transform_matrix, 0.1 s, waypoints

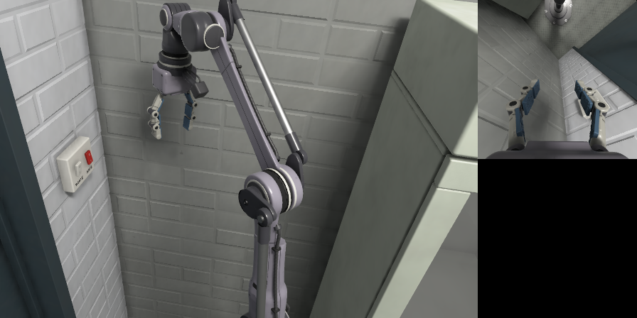R 378 -9 1298, 5 2 -100, -5 100 2, 71. Camera -249 327 1693, 63 -54 -55, -60 -79 9
matrix: -0.997 -0.049 0.053 0.378 -0.048 0.999 0.022 -0.009 -0.054 0.020 -0.998 1.298; gripper: 0.071

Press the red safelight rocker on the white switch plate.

matrix: -0.988 -0.114 0.109 0.390 -0.109 0.993 0.050 0.000 -0.113 0.037 -0.993 1.291; gripper: 0.056
